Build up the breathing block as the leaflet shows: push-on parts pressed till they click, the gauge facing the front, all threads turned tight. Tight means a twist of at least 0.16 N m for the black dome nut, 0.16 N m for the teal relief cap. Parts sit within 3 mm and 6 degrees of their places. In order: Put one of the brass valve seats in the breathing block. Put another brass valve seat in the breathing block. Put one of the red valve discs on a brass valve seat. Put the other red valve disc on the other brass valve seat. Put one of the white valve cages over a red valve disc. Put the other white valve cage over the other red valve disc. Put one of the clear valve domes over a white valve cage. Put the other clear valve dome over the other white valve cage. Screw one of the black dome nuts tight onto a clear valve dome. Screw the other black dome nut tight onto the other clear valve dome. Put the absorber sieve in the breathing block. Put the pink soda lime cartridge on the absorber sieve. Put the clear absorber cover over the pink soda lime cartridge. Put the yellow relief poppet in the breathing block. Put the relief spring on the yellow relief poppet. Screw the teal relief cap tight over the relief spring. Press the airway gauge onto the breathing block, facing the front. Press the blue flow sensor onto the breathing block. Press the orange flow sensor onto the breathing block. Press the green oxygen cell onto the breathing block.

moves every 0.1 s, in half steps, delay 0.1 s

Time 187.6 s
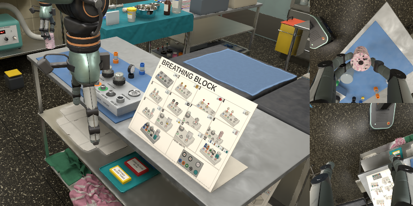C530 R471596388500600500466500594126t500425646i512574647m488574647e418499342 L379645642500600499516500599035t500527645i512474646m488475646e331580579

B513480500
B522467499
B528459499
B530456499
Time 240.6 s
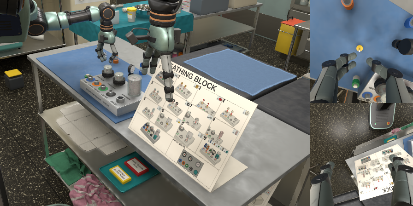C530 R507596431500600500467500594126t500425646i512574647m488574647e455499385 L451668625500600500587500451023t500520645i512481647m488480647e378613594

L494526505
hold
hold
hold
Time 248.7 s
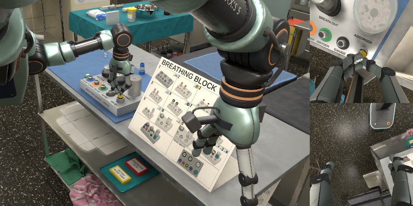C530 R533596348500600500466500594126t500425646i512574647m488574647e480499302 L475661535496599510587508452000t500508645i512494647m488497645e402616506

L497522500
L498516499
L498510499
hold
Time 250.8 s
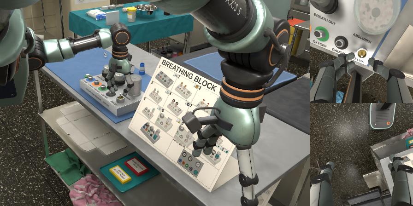C530 R533596348500600500466500594126t500425646i512574647m488574647e480500302 L475658535500600501588501452031t500525646i512476647m488477646e400612513

L498478499
hold
hold
hold
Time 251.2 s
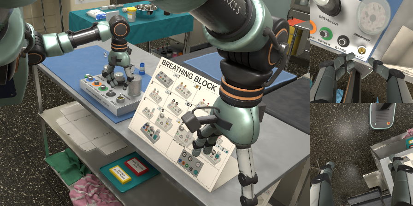C530 R533596348500600500466500594126t500425646i512574647m488574647e480499302 L475654535500600500587500452031t500525646i512476647m488477646e400611514

B500503500
B500509500
B499518500
B499527500
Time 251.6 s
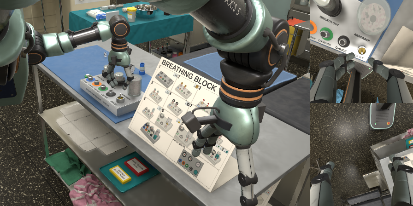C530 R532596350500600500466500594126t500425646i512574647m488574647e479500305 L474654537500600500587500452031t500525646i512476647m488477646e398611517

B499537499
B499544499
B498551499
B498557500
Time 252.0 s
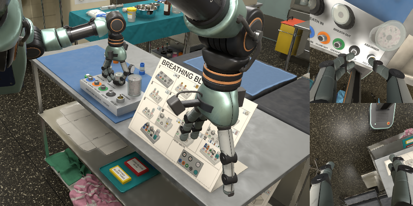C530 R526596365500600500466500594126t500425646i512574647m488574647e472499322 L468654553500600500587500451031t500525646i512476647m488477646e392611534

B498563500
B498567499
B498569499
B498570499
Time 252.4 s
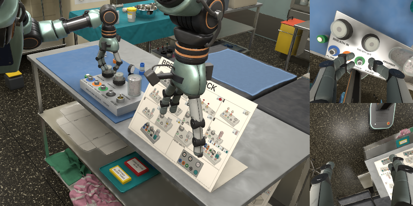C530 R517596387500600500467500594126t500425646i512574647m488574647e464500341 L460654574500600500587500451031t500525646i512476647m488477646e384611553

B498571499
B498569499
B498567500
B498563500
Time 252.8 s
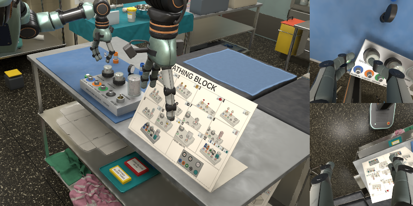C530 R505596419500600500467500594126t500425646i512574647m488574647e451499376 L448654606500600500587500451031t500525646i512476647m488477646e371611588

B498559499
B498553499
B498546499
B499538500
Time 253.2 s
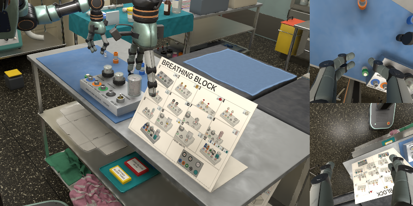C530 R496596441500600500467500594126t500425646i512574647m488574647e442499397 L439654629500600500587500451031t500525646i512476647m488477646e363611609

B499529500
B499520500
B500510499
hold
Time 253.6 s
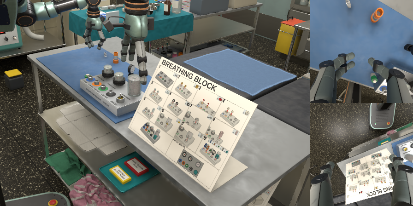C530 R492596452500600499467500594126t500425646i512574647m488574647e438500405 L435655639500600499587499451031t500525646i512476647m488477646e360612618

hold
hold
hold
hold
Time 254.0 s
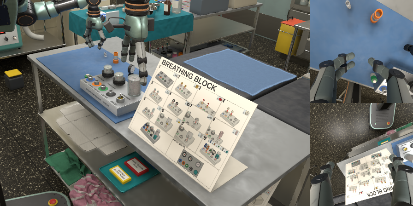C530 R492596450500600500467500594126t500425646i512574647m488574647e439499405 L436654638500600500587500451031t500525646i512476647m488477646e360611618

hold
hold
hold
hold
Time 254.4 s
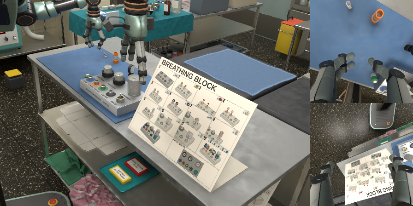C530 R492596451500600500467500594126t500425646i512574647m488574647e439499405 L436654639500600500587500451031t500525646i512476647m488477646e360611618

L503506527
L509514557
L512522581
L516526593
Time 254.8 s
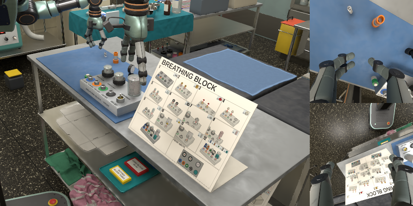C530 R492596451500600500467500594126t500425646i512574647m488574647e439499405 L437656646500600500587500451031t500525646i512476647m488477646e364609621

L518532597
L518536595
L514544585503500499500
L512548574
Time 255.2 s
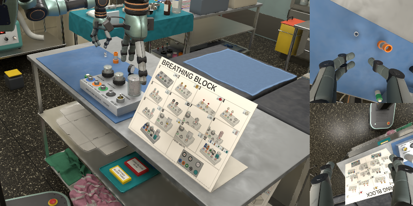C530 R492596451500600500467500594126t500425646i512574647m488574647e438500405 L441664667500600499587499451031t500525646i512476647m488477646e376605624

L508548549
L503542524
L498524506
hold
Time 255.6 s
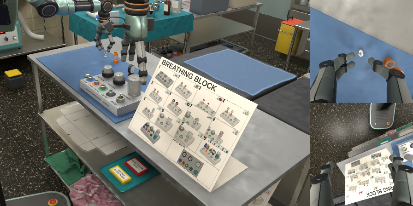C530 R492596451500600500467500594126t500425646i512574647m488574647e438500405 L443674676500600500587500451031t500525646i512476647m488477646e384602624

L497498498
L498498499
hold
L500500500t500496500i500504500m500503500
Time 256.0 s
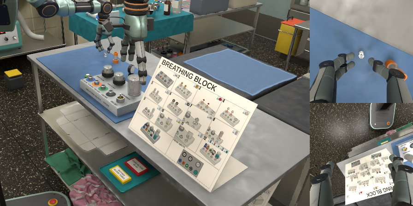C530 R492596451500600500467500594126t500425646i512574647m488574647e438500405 L443674676500600500587500451031t500525646i512476647m488477646e384602624

L497510498t500495500i500505500m500504500
L495520497t500495500i500505500m500504500
L496520499t500495500i500505500m500504500
L497514501t500495500i500505500m500504500
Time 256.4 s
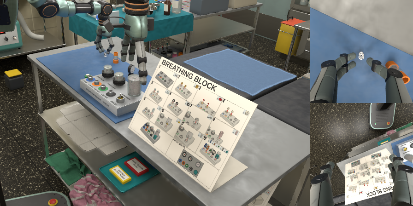C530 R492596451500600500467500594126t500425646i512574647m488574647e438500405 L442677676500600500587500451022t500520646i512481647m488481646e385602623

L498506499t500495500i500505500m500504500
Lt500495500i500505500m500504500
L498498499t500495500i500505500m500504500
Lt500495500i500505500m500504500
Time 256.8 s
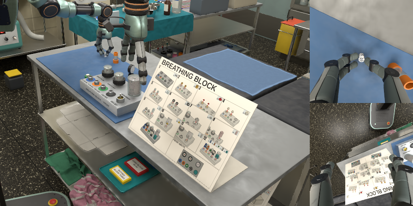C530 R492596451500600500467500594126t500425646i512574647m488574647e438500405 L443679676500600500587500451011t500514646i512486647m488485646e385602623

Lt500500499i500501500m500504501
Lt500501499i500500499m500504500
Lm500505500
Lm500506500
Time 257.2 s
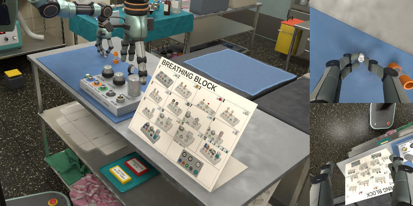C530 R492596451500600500467500594126t500425646i512574647m488574647e438500405 L443679676500600500587500451009t500514645i512486647m488490647e385602623

Lm500505500
Lt500498499i500502499m500501499
Lt500495498i500504498m500501498
Lt500494498i500505498m500502498
